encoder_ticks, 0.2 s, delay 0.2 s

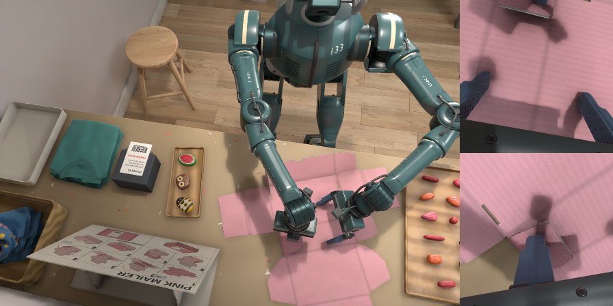R joints 93 -8 -93 21 -86 92 -145, 623 -39 37, 0 -1 -100, 11 99 -1, 0. L joints 91 30 -97 76 -70 58 -36, 577 65 18, 13 -50 -86, -97 -25 0, 110. Torso joints 244. Base. Camera 892 -122 1114, -43 -11 -90, -10 99 -7
3106,1954,989,2283,1069,3094,399,0,3087,2391,945,2911,1256,2708,1641,110,244,0,0,2048

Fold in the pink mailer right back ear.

3084,1924,985,2233,1064,3078,379,0,3072,2382,934,2901,1248,2705,1630,110,243,0,0,2048
